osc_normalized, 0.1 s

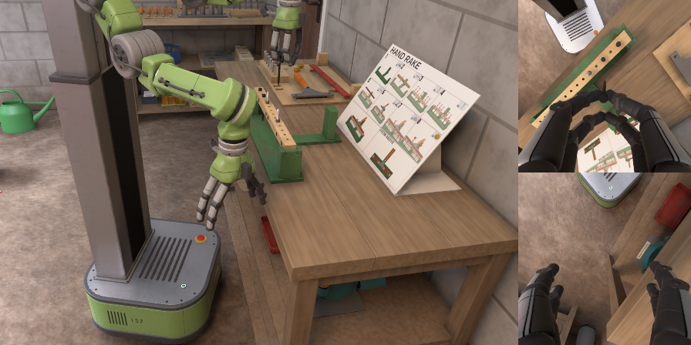R 367 -396 834, 0 0 -100, 67 74 0, 126, tips 18 -74 147, 18 74 147, -18 74 147, -18 -74 147. L 440 67 1034, 0 1 -100, 44 90 1, 2, tips 19 7 147, 18 -11 147, -18 -5 146, -18 7 146. Base. Camera 495 -1123 1399, -8 84 -54, 99 12 4

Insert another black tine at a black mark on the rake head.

[0.000, 0.000, 0.000, 0.000, 0.000, 0.000, -1.00, 0.000, 0.000, 0.000, 0.000, 0.000, 0.000, 0.000, 0.000, 0.000, 0.000, 0.000, 0.000, -0.016, -0.122, -0.001, 0.000, 0.000, 0.000, 1.00, 0.000, 0.000, 0.000, 0.000, 0.000, 0.000, 0.000, 0.000, 0.000, 0.000, 0.000, 0.000, 0.000, 0.000, 0.000]
